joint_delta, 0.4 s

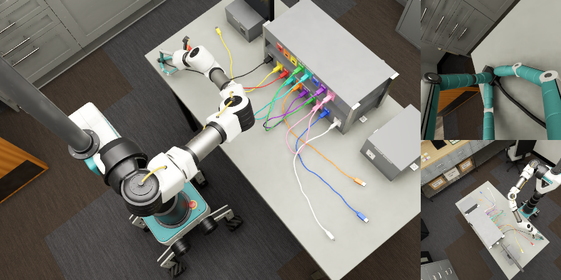R joints 76 -5 -119 68 -26 28 -88, 376 406 14, -30 75 -59, 22 -55 -81, 9, tips 0 -4 194, 14 4 198, -13 3 198. Torso joints 395. Base. Camera 144 -611 1428, 11 38 -92, 79 -60 -15

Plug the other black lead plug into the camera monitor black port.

R544533492596490392584499t500507498i474490489m526491489 B500500500
